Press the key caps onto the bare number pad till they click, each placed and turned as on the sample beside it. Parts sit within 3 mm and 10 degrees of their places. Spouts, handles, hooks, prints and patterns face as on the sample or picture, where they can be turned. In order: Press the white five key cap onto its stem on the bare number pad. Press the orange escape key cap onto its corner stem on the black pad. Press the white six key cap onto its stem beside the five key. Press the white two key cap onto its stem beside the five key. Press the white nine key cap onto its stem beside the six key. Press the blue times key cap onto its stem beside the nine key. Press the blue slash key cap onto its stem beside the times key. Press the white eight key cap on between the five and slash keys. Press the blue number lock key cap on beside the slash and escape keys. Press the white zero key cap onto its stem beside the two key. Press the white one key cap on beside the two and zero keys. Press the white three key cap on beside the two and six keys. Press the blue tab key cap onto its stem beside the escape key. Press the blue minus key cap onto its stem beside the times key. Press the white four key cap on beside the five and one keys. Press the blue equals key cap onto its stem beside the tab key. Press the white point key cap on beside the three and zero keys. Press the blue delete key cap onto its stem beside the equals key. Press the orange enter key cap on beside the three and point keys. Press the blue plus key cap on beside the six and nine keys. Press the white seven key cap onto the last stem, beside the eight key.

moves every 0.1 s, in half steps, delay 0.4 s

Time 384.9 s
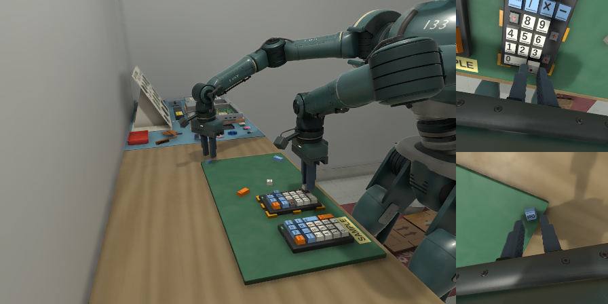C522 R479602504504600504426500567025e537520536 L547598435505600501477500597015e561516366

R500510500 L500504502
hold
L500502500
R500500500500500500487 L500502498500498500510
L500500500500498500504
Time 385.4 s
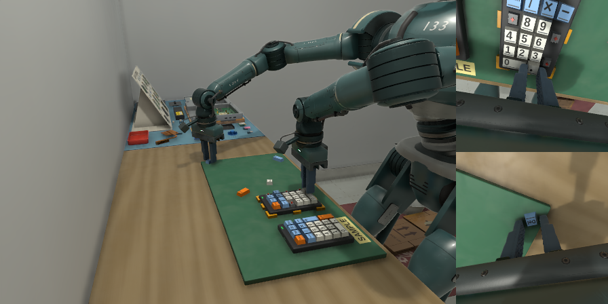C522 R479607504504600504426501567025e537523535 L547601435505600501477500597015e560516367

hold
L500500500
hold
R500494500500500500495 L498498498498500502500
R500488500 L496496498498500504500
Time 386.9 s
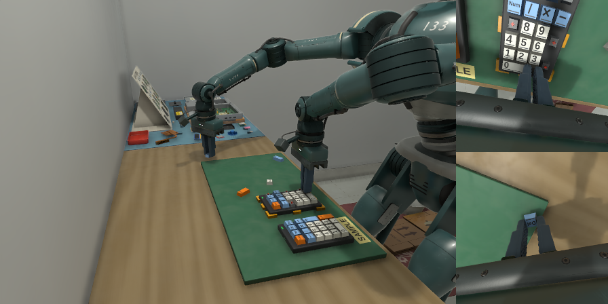C522 R479601504504600504426500567016e537520537 L546601434500600499477501597005e560515367

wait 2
R504492494500492500500
R509484483500482500500 L500506500500500500540
R518480467498466500500e498480500 L500500498500500500540
R527484452498448498500 L500494492500500500540
R538490434498428498500 L503484478500500500540
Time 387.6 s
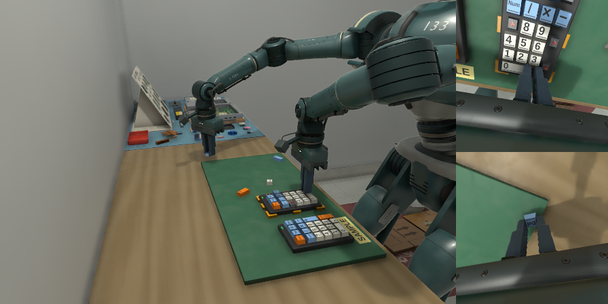C522 R479600504504600504426500567016e537520537 L546601434500600499477501597005e560516368

R548498419496414500500 L506474462500500500533
R555498405496402500500 L509468439
R560500395496394500500 L512466419
R562500390496390502500 L514462397
R562500390498388502500e481498451 L516458385
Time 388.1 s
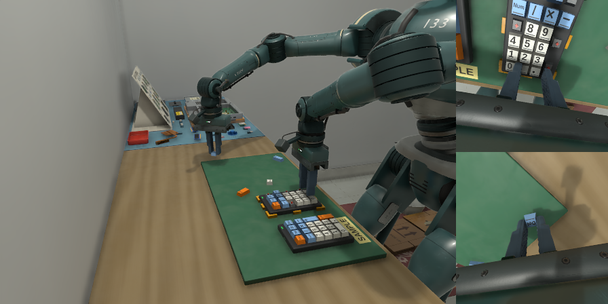C522 R485596493503600504406502533016e537516537 L546600432500600499477501597036e561514366

R562502392500388502500e479498437 L517460379
R562504392500390502500e480496431 L517464377
R557506403500398502500 L518468381
R551508413500406502500 L516474391e596488431
R542508428500422502500 L513480409e579490452
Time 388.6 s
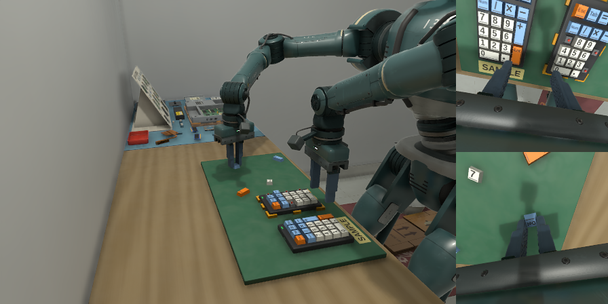C522 R501596465499600502421500439016e533516527 L550590409500600499477501597060e573506344

R531508444500438504500 L510484429
R520506465500458502500 L505490454
R513502479500476500500 L502494472
R505500490500490500500 L501496486
L500498496500500500500
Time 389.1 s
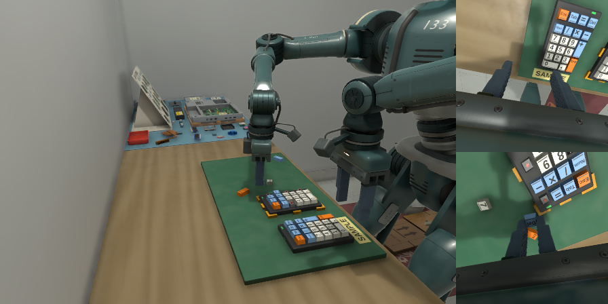C522 R516597440496600500500500400016e530516509 L555581379500600500477500597060e599502323

hold
R498500500500500500500
hold
R500500500
hold
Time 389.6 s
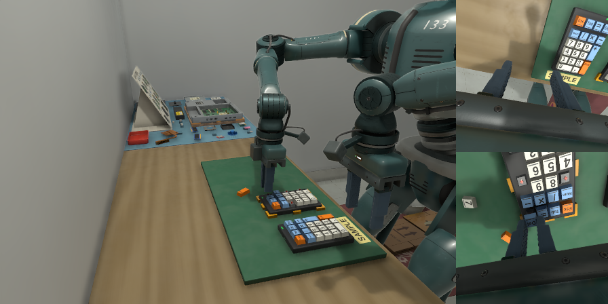C522 R519598434495600499522500402016e529517505 L556580371500600500477500597060e606502320

R500506500
R500512500500498500500
R500512500
R500510500
R500508500
R500506502500500500510
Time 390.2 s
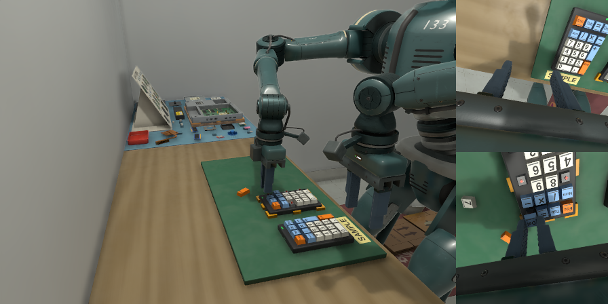C522 R519599434495600499522500402016e529517504 L556580371500600499477501597060e606502320

R500504502500500500504
hold
R504498500502500498500
R504496502502500496500
R504496500502500494500
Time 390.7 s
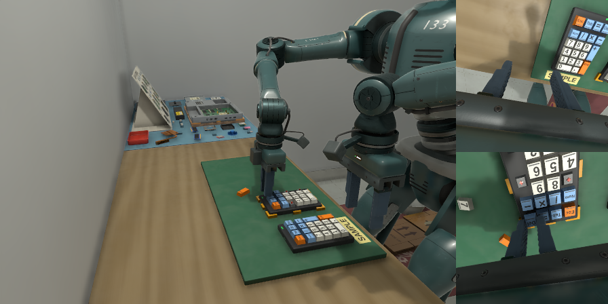C522 R519601435495600499523500403020e530519504 L556580371500600499477501597060e606502320

R506498502502500492500
hold
hold
hold
R500500500500500500487
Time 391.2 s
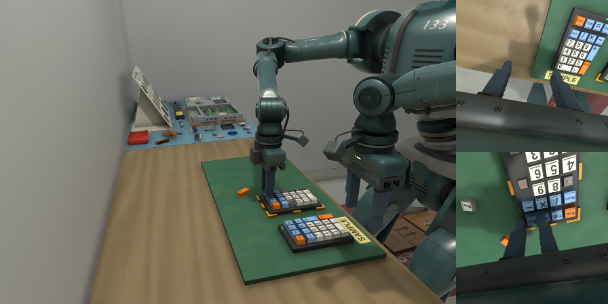C522 R520601435499600500523500403020e530519504 L556580371500600499477501597060e606502320

hold
hold
hold
hold
hold
R500502500
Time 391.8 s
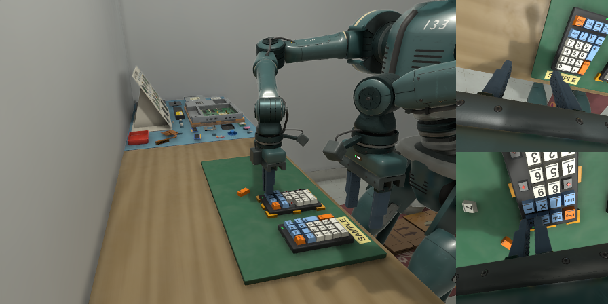C522 R520601435500600500523500403005e530519504 L556580371500600499477501597060e606502320

R500506500
R500510500
R500512500
R500514500
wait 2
R498504502
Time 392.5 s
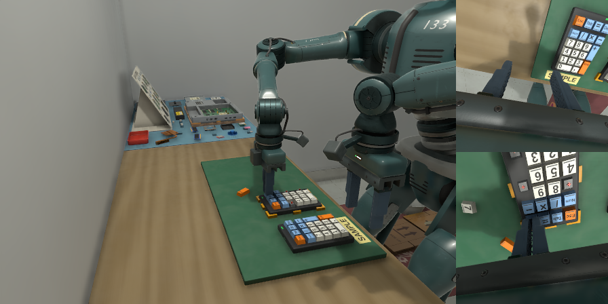C522 R520601435500600500523500403004e530519504 L556580371500600499477501597060e606502320

R496496504500496500521
R485488511500486502500
R473482517498474502500
R457488526498460502500 L500500500
R446500533498450504500
R446508531496450504500
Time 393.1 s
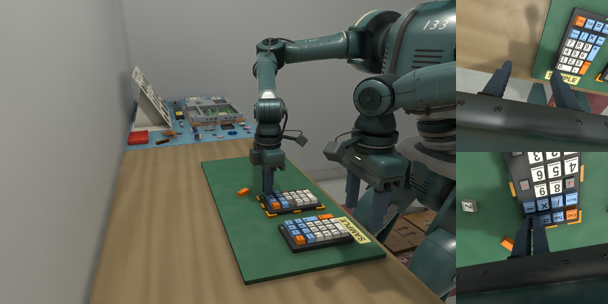C522 R520601435500600500526500403010e530519504 L556580371500600500477501597060e606503320

R453514529498456504500
R467514522498468504500
R481512513500480502500
R490506505500490502500
hold
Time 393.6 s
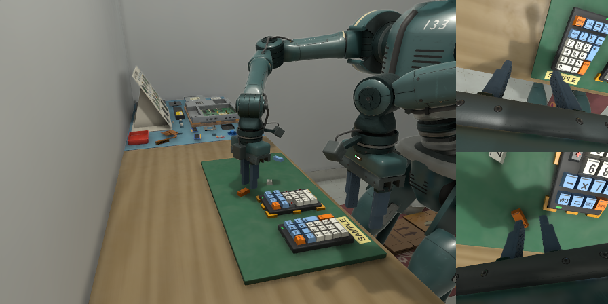C522 R507600443498600497561499421025e530518510 L556580371500600499477501597060e606503320

hold
R500506500500498500500
R500516500
R500520500
R500520500
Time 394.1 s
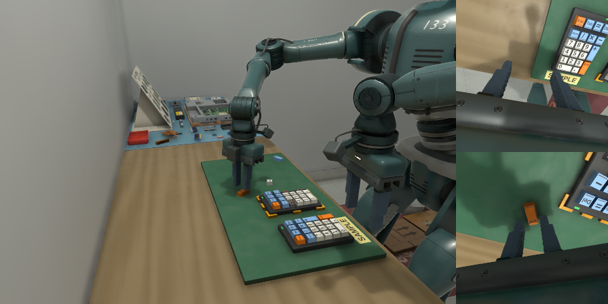C522 R503602445497600497571500430025e530520512 L556580371500600499477501597060e606503320

R500514500
R500508500500498500488
hold
hold
R500500500500500500495
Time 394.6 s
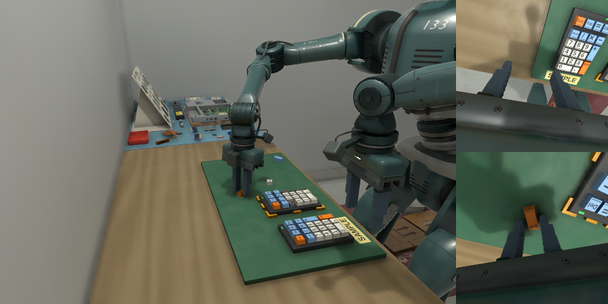C522 R504606445497600497572500430025e530522511 L556580371500600499477501597060e606503320

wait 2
R500498500
R502490500500502500500
R508480500500504500500
R524466497500510500500
R542456494500518500500
R563460489500528500500
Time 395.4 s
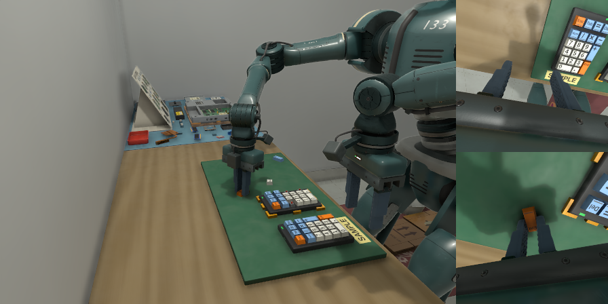C522 R504607445497600497572500431016e530522511 L556580371500600499477501597060e606503320

R583472485500538498500
R599488485500544498500
R605500484500546500500e497492486
R593508485500542500500
R573510488500534498500
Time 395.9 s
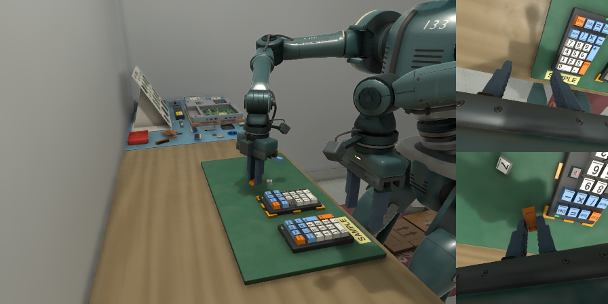C522 R515597443495600497559500419016e530517514 L556580371500600499477501597060e606503320

R550510491500524498500
R530506494500514500500
R516502497500506498500
hold
hold
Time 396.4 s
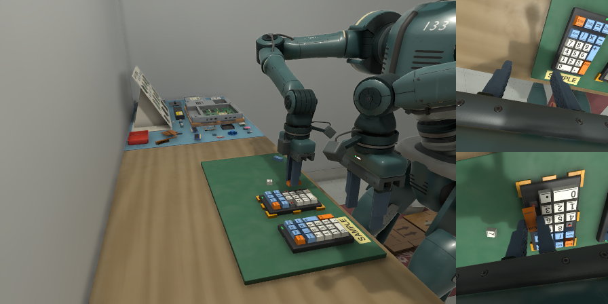C522 R537597440495600498529500404016e530516510 L556580371500600500477501597060e606503320

R500506500
R500512500
R500514500
R500512500
R500508500
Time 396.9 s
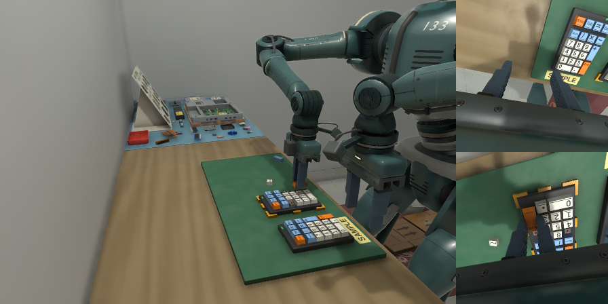C522 R541598439495600499522500403016e530517509 L556580371500600499477501597060e606503320

R500504500500500500510
R502502500500500500504
hold
R504498500502500498500
R506496502502500494500
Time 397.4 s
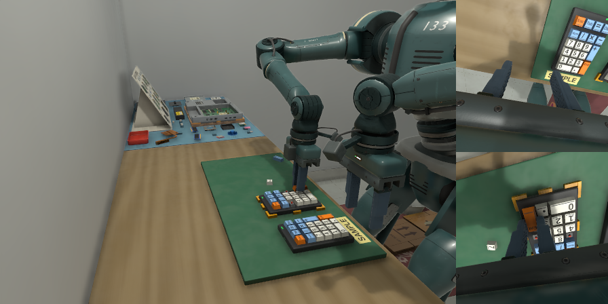C522 R541601439495600499522500403016e530519508 L556580371500600499477501597060e606503320

R504496502502500494500
R506498502502500494500
R504498500500500496500
hold
R500500500
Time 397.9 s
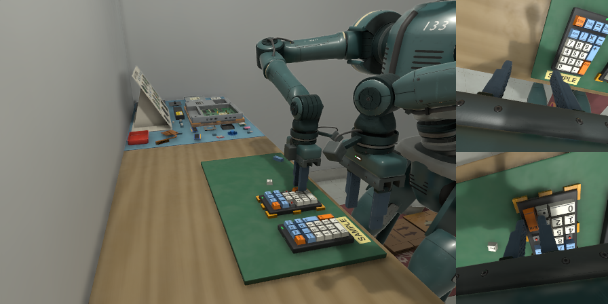C522 R542601439498600499523500403020e530519508 L556580371500600499477501597060e606503320

R500500500500500500487
hold
hold
hold
R500502500
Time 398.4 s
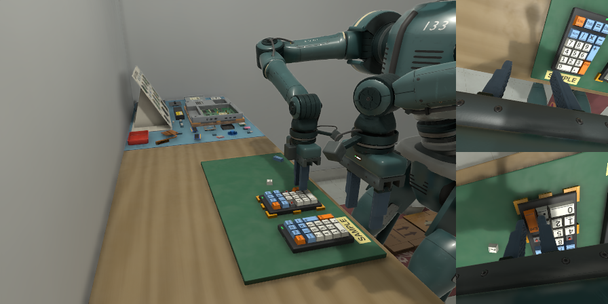C522 R543600439500600500522500403020e530519509 L556580371500600499477501597060e606503320

R500506500
R500510500
R500510500
R500512500
R500512500
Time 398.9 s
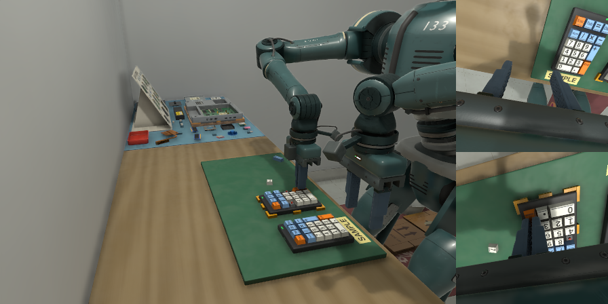C522 R543600439500600500522500403003e530519509 L556580371500600499477501597060e606503320

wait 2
R500504502500502498500
R500494508500504500521
R499484524502510500500
R496478542502518500500
R494486566500528500500
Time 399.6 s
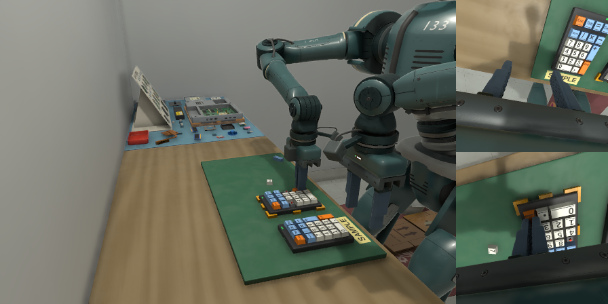C522 R543601439500600500522500403003e530520508 L556580371500600499477501597060e606503320

R493494587502536502500
R492498605502546502500
R490500619502556502500
R491504625502562504500
R491504623502564504500e568492612
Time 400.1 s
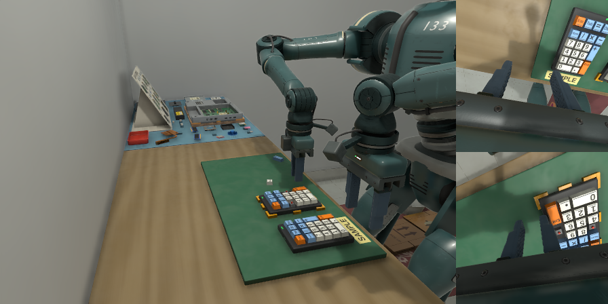C522 R541598451500600500505500400024e531518518 L556580371500600500477500597060e606503320

R490508619502558504500e576494602
R490512613502550504500e579496590
R493514595502540502500
R494512572500532502500
R495510550500522502500
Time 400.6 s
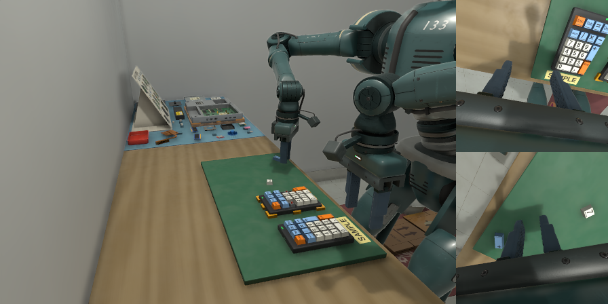C522 R538598483497600503453501412024e544516548 L556580371500600500477500597060e606503320

R496506530500512502500
R497504512502506500500
R500502504
R500500500500500500500
hold
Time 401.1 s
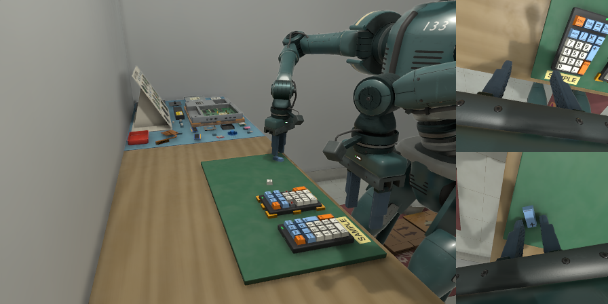C522 R537601504496600504429500430024e561516566 L556580371500600500477501597060e606503320

hold
R500508500
R502516500
R502520500
R500520500
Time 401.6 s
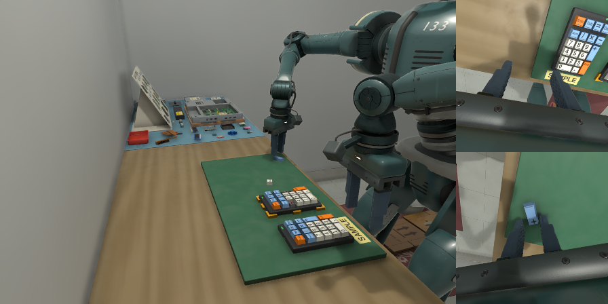C522 R536602505496600505427500432024e562516567 L556580371500600499477501597060e606503320

R500514500
R500508500500500500488
hold
hold
hold
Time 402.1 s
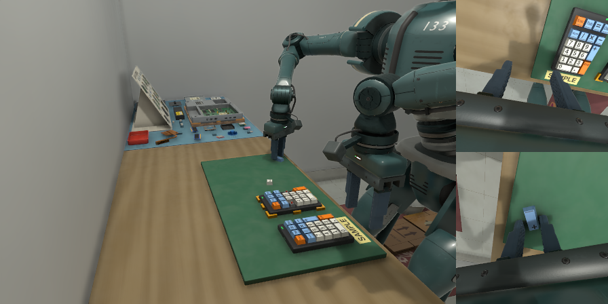C522 R537606505496600505427500432024e561517566 L556580371500600499477501597060e606503320

hold
R500500500500500500495
R500498500
R500490498
R500480492500498500500
R499466476500490500500
R496456456500482500500
R494460430500472498500e446482457
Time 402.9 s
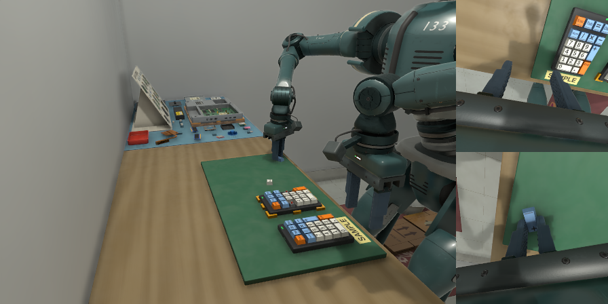C522 R537606505496600505427500432015e561518566 L556580371500600499477501597060e606503320

R493472410500464498500
R490486392500454500500
R490496380500444500500
R489502374500438500500
R489504374498436500500e440502387
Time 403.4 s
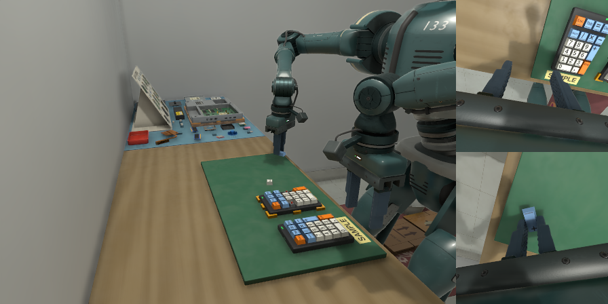C522 R536598496496600504437500423015e555515561 L556580371500600499477501597060e606503320

R489504378498440500500e452498384
R490506384498448500500 Le498498502
R491508400498460500500
R492506420498468502500
R495508448500478502500
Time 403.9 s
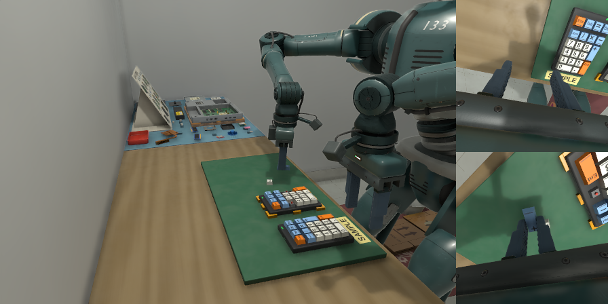C522 R533596460495600501489501401015e535515533 L556580371500600499477501597060e606503320

R496502468500488502500
R499502486498494500500
R500500496
R500500500500500500500
hold
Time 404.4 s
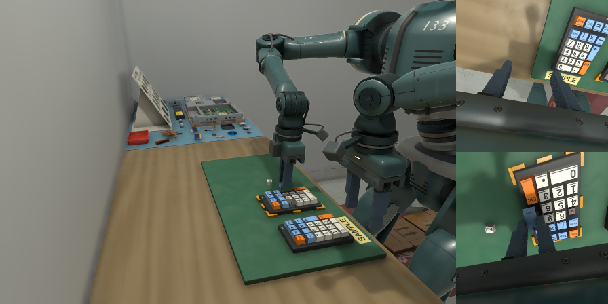C522 R532598438495600500521501402015e530516509 L556580371500600499477501597060e606502321

hold
R500506500
R500510500
R500512500
R500510500
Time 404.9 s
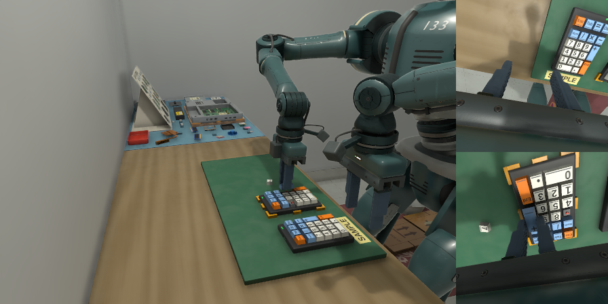C522 R532598437495600499522500403015e529517507 L556580371500600499477501597060e606502321

R500508500
R500506500500500500510
R500502500500500500504
hold
R502498500500500498500
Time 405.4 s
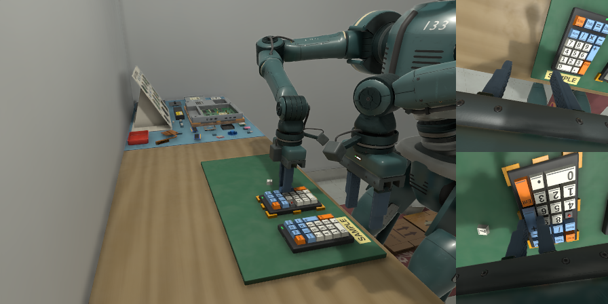C522 R532601437495600499522500403015e530518507 L556580371500600499477501597060e606502321

R506496500500500496500
R506496502502500494500
R506496502502500492500
hold
hold
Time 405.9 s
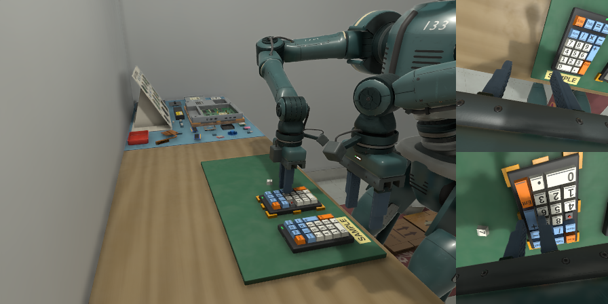C522 R532601437496600499522500403019e530518507 L556580371500600499477501597060e606502321

hold
R500500500500500500487
hold
hold
hold
R500504500
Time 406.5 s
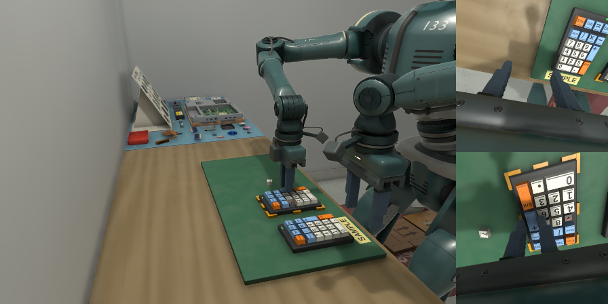C522 R533600437500600500522500403019e530518507 L556580371500600499477501597060e606502321

R500508500
R500510500
R500512500
hold
R500512500
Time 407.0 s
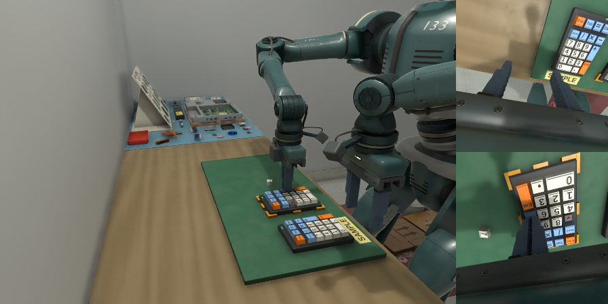C522 R533600437500600500522500403003e530519507 L556580371500600499477501597060e606502321

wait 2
R500502502
R498494508500502500522
R493486522500510502500
R484480537500516502500
R475488557500524504500
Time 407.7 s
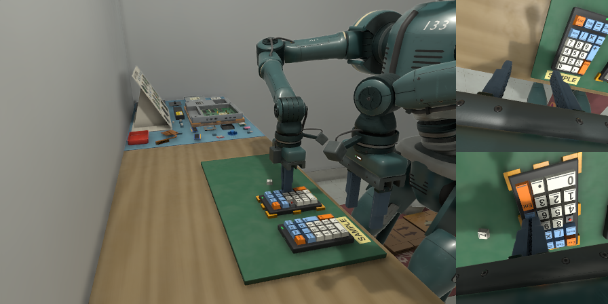C522 R533601437500600500522500403003e530519507 L556580371500600499477501597060e606502321

R470500572500530504500
R472510572500530504500
R473514562500526504500
R480514545500520504500
R490512529500512502500
